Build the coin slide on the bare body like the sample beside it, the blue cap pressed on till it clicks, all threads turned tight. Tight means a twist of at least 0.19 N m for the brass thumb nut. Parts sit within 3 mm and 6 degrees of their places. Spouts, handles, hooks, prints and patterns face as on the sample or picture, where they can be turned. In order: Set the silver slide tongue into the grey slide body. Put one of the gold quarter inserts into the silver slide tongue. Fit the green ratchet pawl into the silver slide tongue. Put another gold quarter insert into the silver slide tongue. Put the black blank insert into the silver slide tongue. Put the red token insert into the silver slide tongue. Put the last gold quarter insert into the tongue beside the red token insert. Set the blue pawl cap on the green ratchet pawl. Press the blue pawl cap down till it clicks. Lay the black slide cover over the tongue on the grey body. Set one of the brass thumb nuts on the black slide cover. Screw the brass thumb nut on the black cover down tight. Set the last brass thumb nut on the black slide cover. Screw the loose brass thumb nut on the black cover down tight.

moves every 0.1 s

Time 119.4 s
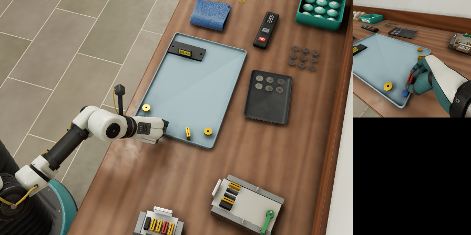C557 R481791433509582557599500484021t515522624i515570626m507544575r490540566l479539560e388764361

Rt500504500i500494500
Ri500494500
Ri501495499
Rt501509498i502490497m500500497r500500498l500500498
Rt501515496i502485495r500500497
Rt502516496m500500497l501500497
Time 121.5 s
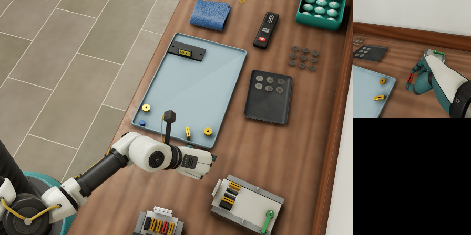C557 R518774395519582554594501465017t515524624i515566625m507545563r490543556l478542551e412738339

R536494461500506500500
R536497461500506499500
R535501462499506499500
R526511471499505500500
R512523486
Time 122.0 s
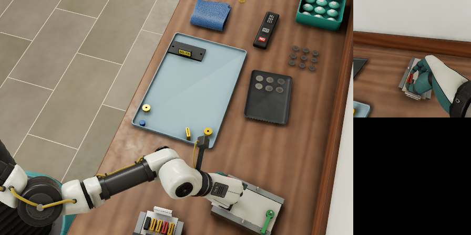C557 R537775375525582552590501457017t515524624i515566625m507545563r490543556l478542551e421734348

R501525497
R498514501
hold
hold
hold
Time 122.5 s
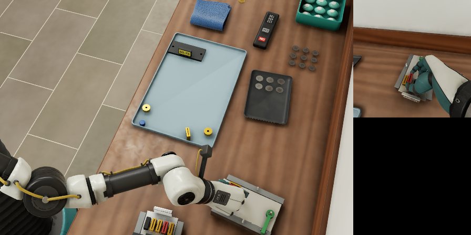C557 R538782374525582551590500456017t515524624i515566625m507545563r490543556l478542551e422735352

hold
hold
R497497500
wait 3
R498498501
R498500501
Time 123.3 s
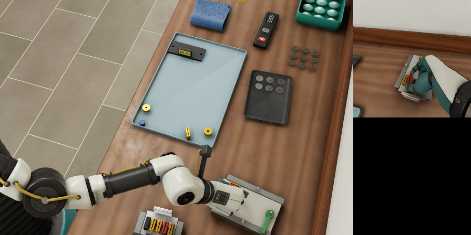C557 R537782374525582551590500456017t515524624i515566625m507545563r490543556l478542551e422735352

R497502502500501499500
R497503502
R497503501
R498503500
R498503500
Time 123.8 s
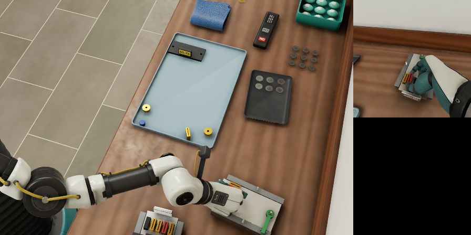C557 R537784375526582551589500455017t515524624i515566625m507545563r490543556l478542551e421737353

R498503500
R498504500
R498504501
R497502501
R498497500
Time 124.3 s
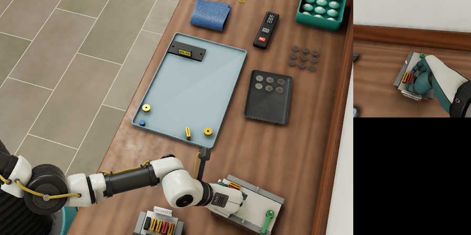C557 R537786375526582551589500455017t515524624i515566625m507545563r490543556l478542551e421737355

R498497500
hold
hold
hold
hold
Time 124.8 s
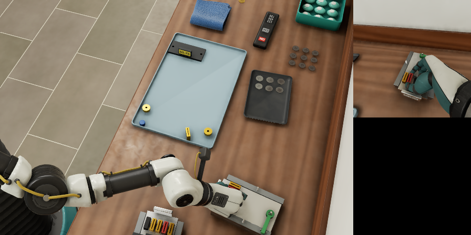C557 R537786375526582551589500455017t515524624i515566625m507545563r490543556l478542551e421737354

Rt501511498i502490498
Rt500502500i500498500
Rt500498500i500502500
Rt500497500i500503500
Rt500497500i500503500
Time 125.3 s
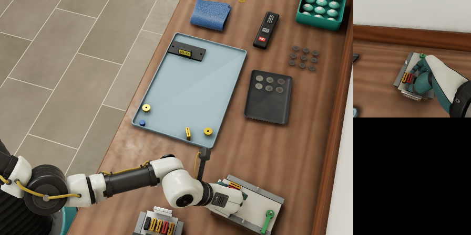C557 R537786374526582551589500455020t515522624i515569626m507545563r490543556l478542551e421737354

R497498501i500502500
Rt500497500
hold
Rt499496500
hold
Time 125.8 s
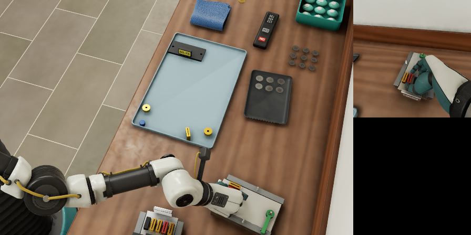C557 R537786374526582551589500455021t516521624i515571626m507545563r490543556l478542551e421737354

Rt499495500
hold
R498498500
R497498498t498495500
R495498496
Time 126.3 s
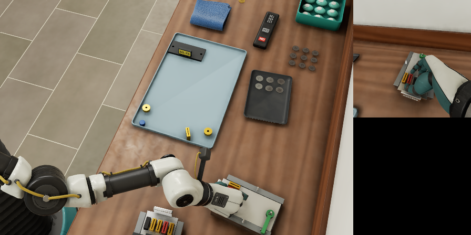C557 R537786374526582551589500455023t516519624i515571626m507545563r490543556l478542551e421737354

R494498494
R493494496500501500500
R490482504500504500500
R486472516500509500500t498491500i500506500m500499503r500498502l500499502
R481474529500514500500m500498507r500497504l501498503
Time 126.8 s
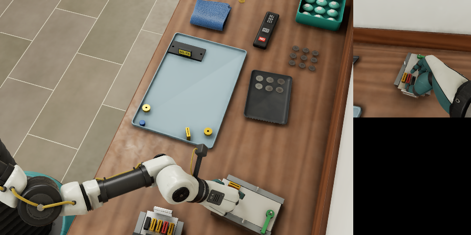C557 R534781375528582549587500450025t514519624i515572626m507545563r490543556l478542552e418737347

R477482537500518500500t500494500m500498508r500498506l501498506
R477490539500520499500t501502500m499499507
R478494539500520499500t501505500m499501505r500500503l500500503
R478497540500520500500r500500502l500500502
R478498540500520500500r500500502l500500502
